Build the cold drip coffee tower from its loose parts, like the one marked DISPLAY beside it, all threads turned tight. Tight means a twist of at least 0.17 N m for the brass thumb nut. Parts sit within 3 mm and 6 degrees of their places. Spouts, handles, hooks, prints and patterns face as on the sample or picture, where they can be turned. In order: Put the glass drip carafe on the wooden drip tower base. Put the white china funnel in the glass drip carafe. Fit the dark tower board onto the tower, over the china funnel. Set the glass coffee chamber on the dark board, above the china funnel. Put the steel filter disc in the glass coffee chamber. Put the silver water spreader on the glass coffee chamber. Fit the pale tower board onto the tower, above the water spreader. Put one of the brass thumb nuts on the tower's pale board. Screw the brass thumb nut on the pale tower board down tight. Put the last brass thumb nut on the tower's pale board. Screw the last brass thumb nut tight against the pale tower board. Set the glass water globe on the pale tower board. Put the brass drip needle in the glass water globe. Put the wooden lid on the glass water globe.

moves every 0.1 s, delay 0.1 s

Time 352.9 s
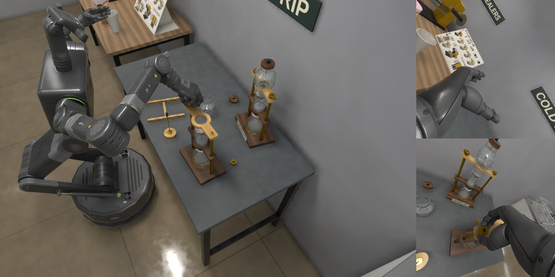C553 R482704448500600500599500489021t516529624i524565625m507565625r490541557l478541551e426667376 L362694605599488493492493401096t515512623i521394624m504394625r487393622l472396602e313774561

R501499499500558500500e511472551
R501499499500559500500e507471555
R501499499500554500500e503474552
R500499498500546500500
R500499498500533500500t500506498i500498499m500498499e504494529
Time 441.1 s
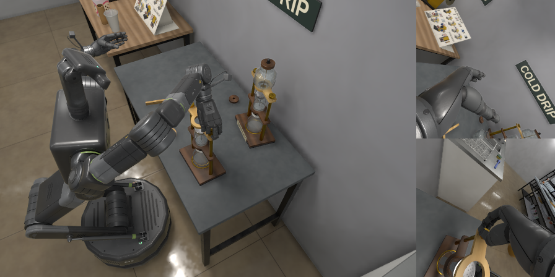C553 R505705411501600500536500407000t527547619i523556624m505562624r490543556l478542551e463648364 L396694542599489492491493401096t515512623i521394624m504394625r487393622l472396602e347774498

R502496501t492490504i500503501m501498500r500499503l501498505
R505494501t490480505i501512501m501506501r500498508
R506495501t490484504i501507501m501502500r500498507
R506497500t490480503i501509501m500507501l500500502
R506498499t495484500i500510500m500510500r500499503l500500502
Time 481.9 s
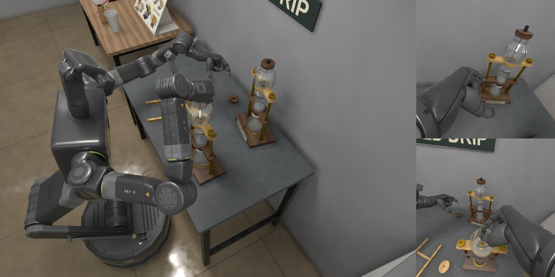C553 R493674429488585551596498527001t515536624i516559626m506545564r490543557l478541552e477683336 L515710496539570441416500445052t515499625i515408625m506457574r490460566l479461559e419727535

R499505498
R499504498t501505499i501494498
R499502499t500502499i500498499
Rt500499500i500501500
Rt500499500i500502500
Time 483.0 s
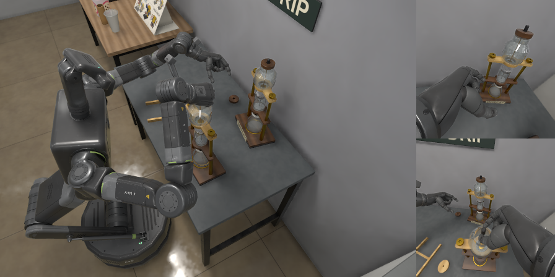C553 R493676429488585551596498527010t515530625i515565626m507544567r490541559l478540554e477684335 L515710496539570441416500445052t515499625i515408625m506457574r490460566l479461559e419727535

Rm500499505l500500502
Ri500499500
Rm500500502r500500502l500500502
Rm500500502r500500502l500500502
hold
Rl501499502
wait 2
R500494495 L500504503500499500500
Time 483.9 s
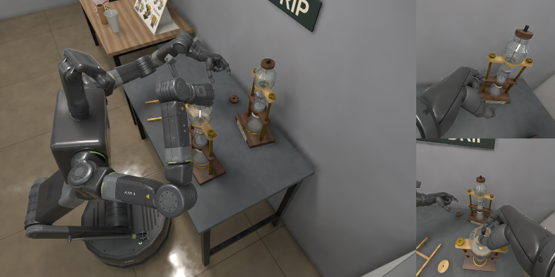C553 R493676429488585551596498527010t515529625i515565626m507543574r490540566l479539559e477684335 L515710496539570441416500445052t515499625i515408625m506457574r490460566l479461559e419727535

R501489491t500498500i500502500 L502510507500497500500
R503483485t500493500i500507500 L504519512500495500500
R503480480500501500500t500487500i500512500 L505526517501493500500
R503483471502504501500t501484500i500516500 L507534522501491500500
R502489462504507501500t501482500i500518500 L509540526501489500500
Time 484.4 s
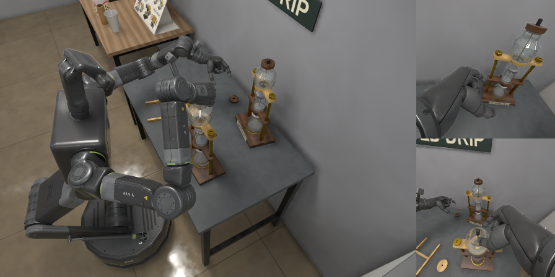C553 R494671424488585551596498526020t515523625i515571626m507543575r490540566l479539559e476682333 L517717501542571443420500440052t515499625i515408625m506457574r490460566l479461559e416730535

R501494452505510502500t500482500i500518500 L510544528501488501500
R501494446506512502500t500482500i500518500 L510544528501488501500e489514499
R500494444507512502500t500486499i500513499 L510544529501488500500e490514498
R500494444508512501500 L510543529501488500500e493515496
R500495445507512501500e471512460 L510544529500488500500e496516493
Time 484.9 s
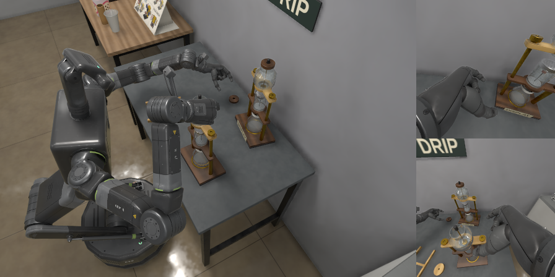C553 R496667401495580560600499510061t515495625i515600625m507543575r490540566l479539559e468686315 L522739515552572453433500426052t515499625i515408625m506457574r490460566l479461559e410738535

R501495448507512501500t500499500 L510544528500488500500e499515492
R500495455506510500500 L510543528501488500500
R500496463504508500500 L509542527501488501500
R500496474503506500500 L509536524501489501500
R500498483502504500500 L507531521500491500500
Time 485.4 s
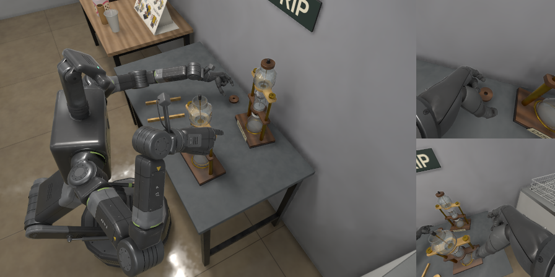C553 R497664377507572569600500491065t515492624i515602625m507543575r490540566l479539559e455692299 L528761530559573465449500414052t515499625i515408625m506457574r490460566l479461559e410745531

R499499492 L505521515500494500500
L502513510501496500500
R498498500 L501505504
L499502502500499500500
L499499500
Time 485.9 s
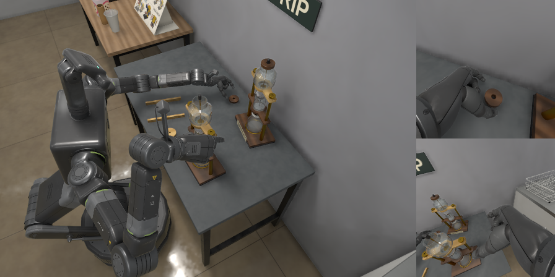C553 R497664372509571570599500487065t515492624i515602625m507543575r490540566l479539559e452693296 L531772537562573472458500409052t515499625i515408625m506457574r490460566l479461559e412749528

hold
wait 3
R499499501 L499498501
R499499502
hold
hold
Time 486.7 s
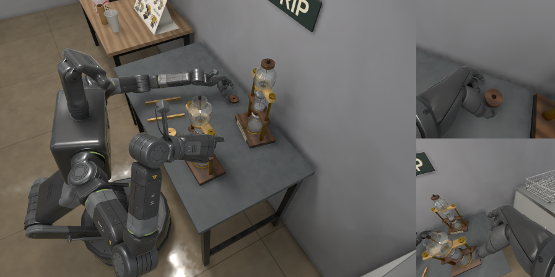C553 R497664373509571570599500487065t515492624i515602625m507543575r490540566l479539559e452693297 L531771537562573472458500409052t515499625i515408625m506457574r490460566l479461559e412749528

hold
L501503499
L504508498
L507513496
L508516495500499500500
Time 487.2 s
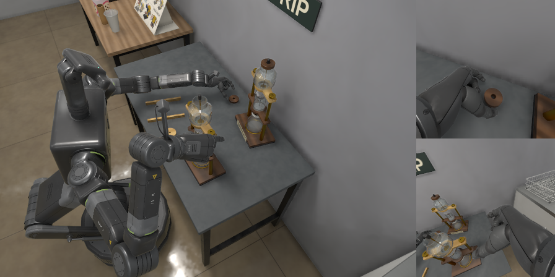C553 R497664373509571570599500487065t515492624i515602625m507543575r490540566l479539559e452693297 L532774537562573471458500409052t515499625i515408625m506457574r490460566l479461559e412749527

L509516495
L508515495t500498500i500504500
L506511497t500496500i500506500
R498499500 L504508497t500496500i500506500
L502504499t500496500i500506500
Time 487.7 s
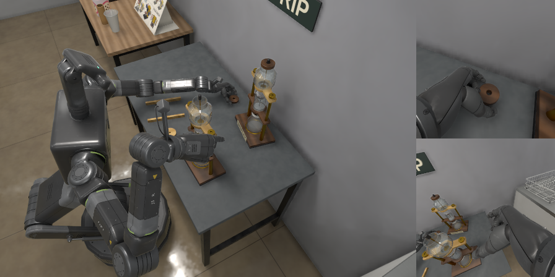C553 R497664373509571570599500487065t515492624i515602625m507543575r490540566l479539559e452693297 L536781535562573472459500409047t515497625i515412625m506457574r490460566l479461559e416752522

Lt500496500i500506500
Lt500496500i500506500
Lt500496500i500505500
R499499500 Lt500496500i500505500
Li500505500
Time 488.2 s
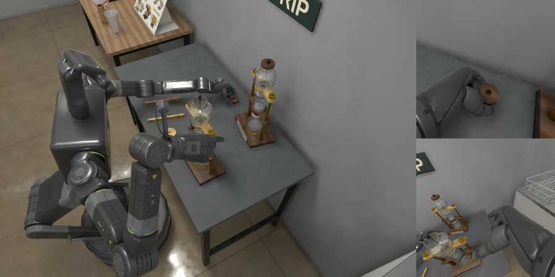C553 R497664373509571570599500487065t515492624i515602625m507543575r490540566l479539559e452693297 L536782535562573472459500409038t515491625i515420625m506457574r490460566l479461559e417752521

Lt500501500i499500500
Lt500497500i500503500m500500499
Lt501491499i501508499m500500497r500500497l500499498
Lt501488499i502511499l501500497
Lm500500497r500500497l501499497
Lt501488499i501513498m500500497r500500497l501499497
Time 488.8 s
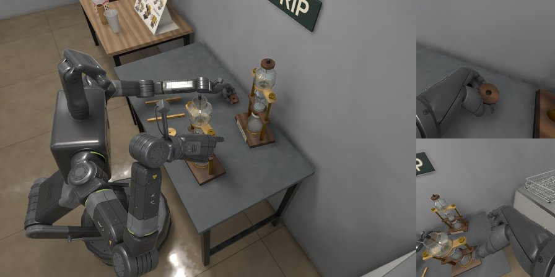C553 R497664373509571570599500487065t515492624i515602625m507543575r490540566l479539559e452693297 L536782535562573472459500409035t515489624i515423625m506457572r490460564l479461558e417752521

Lm500500497r500500497
L499495500m500500497r500500497l500500498
L499488500m500500497r500500497l500500498e500494505
L499479499
L498470497501501500500m500500497r500499497l500499498
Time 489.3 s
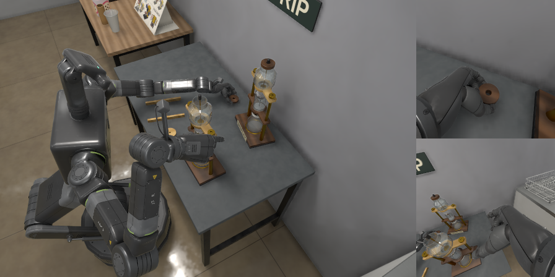C553 R497664373509571570599500487065t515492624i515602625m507543575r490540566l479539559e452693297 L536781535562573472459500409034t515489624i515423625m506456567r490460560l479460554e417751522

L496462492500503500500
L494455485500504500500
L492450478500506500500t500487499m500499498r499499499l500499499
L490448473500506500500e501485510
L490449471500507500500
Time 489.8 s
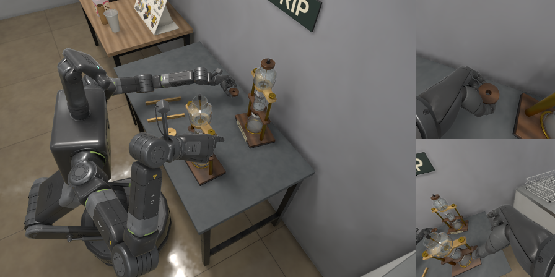C553 R497664373509571570599500487065t515492624i515602625m507543575r490540566l479539559e452693297 L534762529561573469455500411034t515489624i515423625m506456564r490459557l478459552e417746526

L489450469500507500500m500499499r500498499
L489452467500507500500
L489454466499507500500
L488454464499508500500
L487455463500508500500e514483499
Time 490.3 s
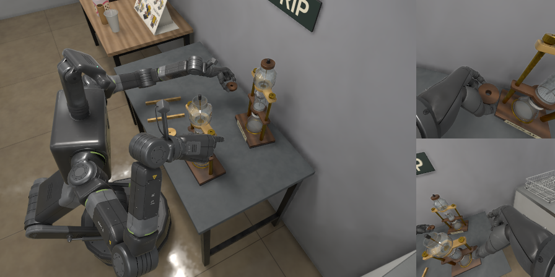C553 R497664373509571570599500487065t515492624i515602625m507543575r490540566l479539559e452693296 L529738513557573463445501417035t515489624i515423625m506455562r490457556l478458551e420740529

L487456462500508500500e516482498
L487457462500508500500e518482495
L486459461500508500500e519482492
L485458460500509500500e520480491
L485459460500509500500
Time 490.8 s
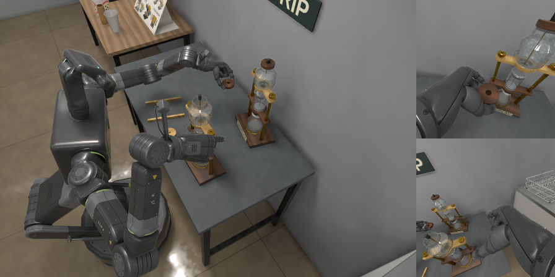C553 R497664373509571570599500487065t515492624i515602625m507543575r490540566l479539559e452693297 L523716493551573455434501425035t515489624i515423625m506455562r490457556l478458551e428731527

L485459461500509500500
L484459462500509500500
L483458462499509500500
L482458463499510500500
L482458463500511500500
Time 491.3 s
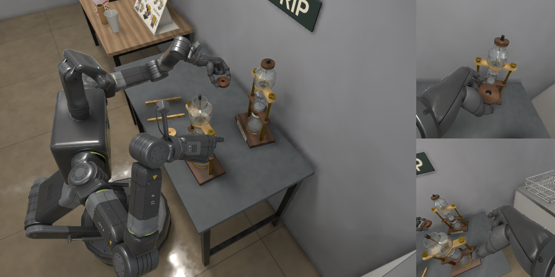C553 R497664373509571570599500487065t515492624i515602625m507543575r490540566l479539559e452693297 L515696473544573448423501436035t515489624i515423625m506455562r490457556l478458551e438720520

L481458464500511500500
L480457465500511500500e512463487
L479458465500512500500e506457493
L477459465500513500500e502455495
L477466464499513501500e503465491
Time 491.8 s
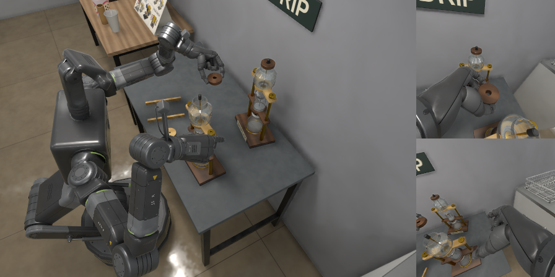C553 R497664373509571570599500487065t515492624i515602625m507543575r490540566l479539559e452693297 L506675454533574441412501452035t515489624i515423625m506455562r490457556l478458551e445703513

L478475464499512500500
L480488465500511500500
L483500469500508500500
L487506475500506500500
L491508483
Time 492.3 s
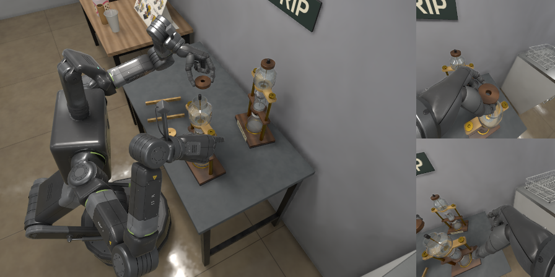C553 R497664373509571570599500487065t515492624i515602625m507543575r490540566l479539559e452693297 L495666436521574436405500469035t515489624i515423625m506455562r490457556l478458551e448692507

L495506490499502500500
hold
hold
hold
L498499501
hold
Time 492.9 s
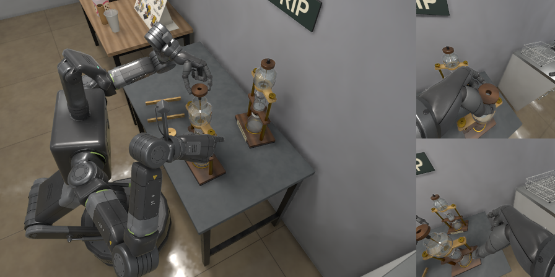C553 R497664373509571570599500487065t515492624i515602625m507543575r490540566l479539559e452693297 L493668430518573434404500473035t515489624i515423625m506455562r490457556l478458551e450694505

L499502502
L499505502
L499508502
L499510502
L498510501
L498510501
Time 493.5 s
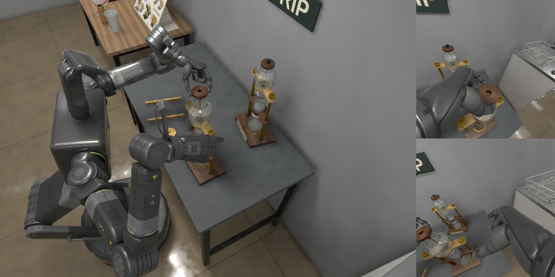C553 R497664373509571570599500487065t515492624i515602625m507543575r490540566l479539559e452693297 L493672431518573434404500473035t515489624i515423625m506455562r490457556l478458551e449697506

L498510501
L499510501
L499510501
L499510501
L498509501
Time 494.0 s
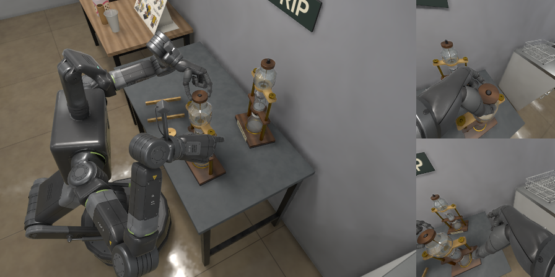C553 R497664373509571570599500487065t515492624i515602625m507543575r490540566l479539559e452693297 L493677431518573435404500473035t515489624i515423625m506455562r490457556l478458551e449701507

L498506501
L498503501
hold
L499500501
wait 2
Lt500494500i500506500
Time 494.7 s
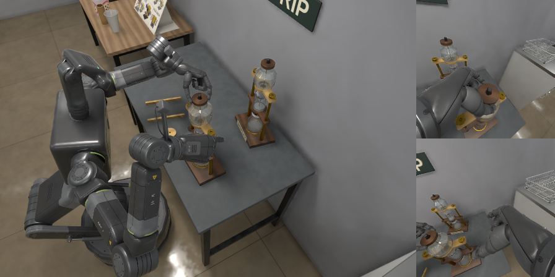C553 R497664373509571570599500487065t515492624i515602625m507543575r490540566l479539559e452693297 L493680431518573434404500473035t515489624i515423625m506455562r490457556l478458551e449704508

Lt499500500i499500500
Lt500501500i500499500
L499499500t500502500i500499500
Lt500502500i501498500
Lt500503500i500497500
Lt500505500i500492500m500501504r500502503l500502502
Lt500503500m500502507r500501503l501502503
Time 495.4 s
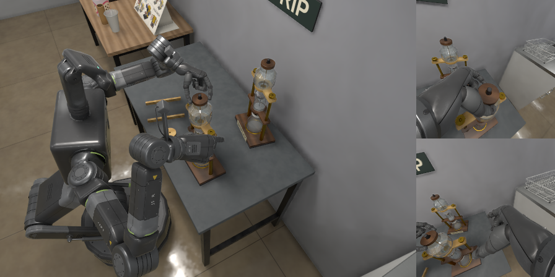C553 R497664373509571570599500487065t515492624i515602625m507543575r490540566l479539559e452693297 L493680431518573435404500473041t515493624i515419625m506455562r490457556l478458551e449704508

Lt500501500i500495500m500501508r500502506l501502506
Li500498500m500501507r500501503
Lt500499500m500500505l500501503
Lr500500502l500500502
Ll500500502
Lr500500502
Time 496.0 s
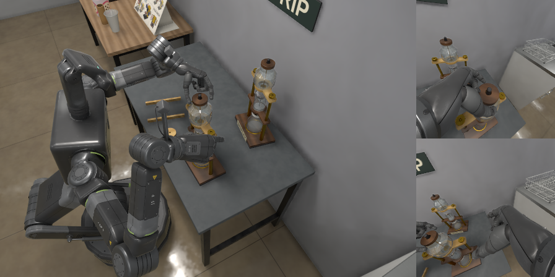C553 R497664373509571570599500487065t515492624i515602625m507543575r490540566l479539559e452693297 L493680431518573435404500473045t515494624i515413625m506457574r490459562l478461558e449703508

Lr500500502
Lr500500502
hold
Lr500501501
Lr500501501
L498499502l500500501
L497500502
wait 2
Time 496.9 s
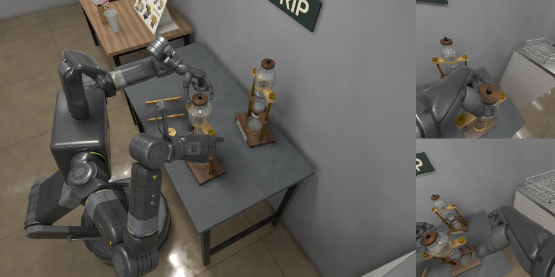C553 R497664373509571570599500487065t515492624i515602625m507543575r490540566l479539559e452693297 L493681431518573435404500473045t515494624i515413625m506457574r490460566l478461560e449704508

hold
L497492503
L494485505t500503500i500497500
L490476509t500509500i500491500
L486473513t500513500i500487500e492476511
L479474523e483473524
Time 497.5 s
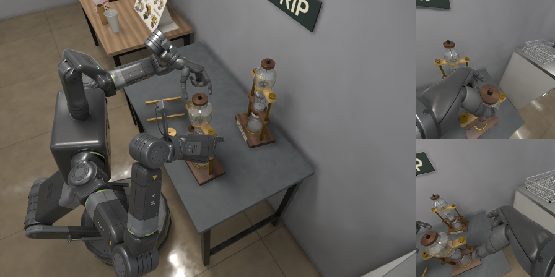C553 R497664373509571570599500487065t515492624i515602625m507543575r490540566l479539559e452693297 L491674433518573434404500473054t515500625i515406626m506457574r490460566l478461560e448700508

L473477532e474476535
L469479540e470481536
L467477543e465482537
L469479540e468487531
L472482534e474491523
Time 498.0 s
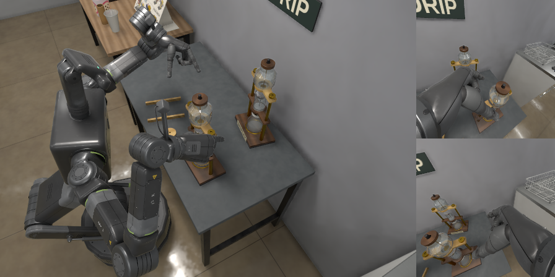C553 R497664373509571570599500487065t515492624i515602625m507543575r490540566l479539559e452693297 L477663450519573434404500472065t515508624i515400626m506457574r490460566l478461560e436689524

L480487524e480493516
L487491516e481491513
Le488494508
L497498503
hold
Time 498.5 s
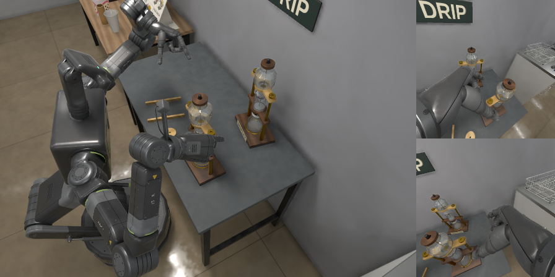C553 R497664373509571570599500487065t515492624i515602625m507543575r490540566l479539559e452693297 L470658459518573434404500473065t515508624i515400626m506457574r490460566l478461560e425685532

hold
L498499500
hold
hold
L498499500
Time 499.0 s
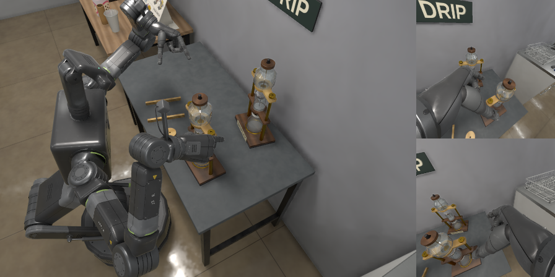C553 R497664373509571570599500487065t515492624i515602625m507543575r490540566l479539559e453693297 L470658459518573435404500473065t515508624i515400626m506457574r490460566l478461560e425685532

hold
hold
hold
hold
hold
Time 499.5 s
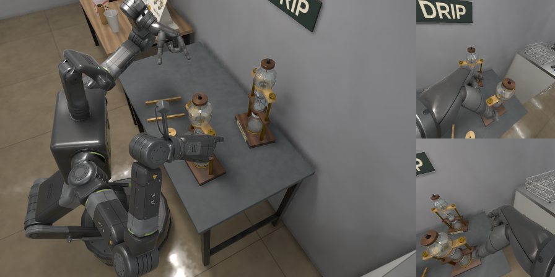C553 R497664373509571570599500487065t515492624i515602625m507543575r490540566l479539559e453693297 L470658459518573435404500473065t515508624i515400626m506457574r490460566l478461560e425685532

hold
hold
hold
hold
hold
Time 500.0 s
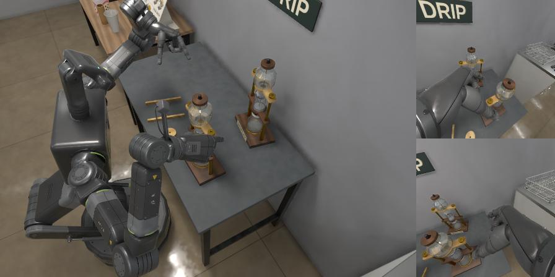C553 R497664373509571570599500487065t515492624i515602625m507543575r490540566l479539559e453693297 L470658459518573435404500473065t515508624i515400626m506457574r490460566l478461560e425685532

done
